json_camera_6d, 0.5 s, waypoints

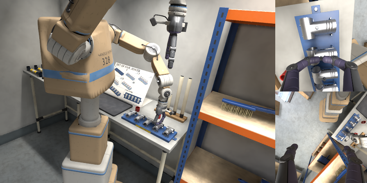R 114 -117 639, -11 91 39, 8 -38 92, 126, tips 0 -74 146, 0 74 147. L 136 216 1129, -11 91 39, -66 23 -72, 5, tips 0 11 129, 0 -11 130. Base. Camera 670, 10 -92 -39
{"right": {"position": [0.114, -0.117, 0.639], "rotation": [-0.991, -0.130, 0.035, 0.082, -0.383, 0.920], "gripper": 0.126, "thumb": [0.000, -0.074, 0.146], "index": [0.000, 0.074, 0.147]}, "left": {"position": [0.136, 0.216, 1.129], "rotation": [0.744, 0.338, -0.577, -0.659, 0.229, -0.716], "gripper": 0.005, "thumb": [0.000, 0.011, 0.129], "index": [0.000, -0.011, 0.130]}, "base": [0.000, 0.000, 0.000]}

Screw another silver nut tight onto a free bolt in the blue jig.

{"right": {"position": [0.114, -0.117, 0.638], "rotation": [-0.991, -0.130, 0.034, 0.082, -0.382, 0.921], "gripper": 0.126, "thumb": [0.000, -0.074, 0.146], "index": [0.000, 0.074, 0.147]}, "left": {"position": [0.137, 0.215, 1.128], "rotation": [0.950, 0.215, -0.228, -0.293, 0.346, -0.892], "gripper": 0.012, "thumb": [0.000, 0.015, 0.130], "index": [0.000, -0.015, 0.130]}, "base": [0.000, 0.000, 0.000]}
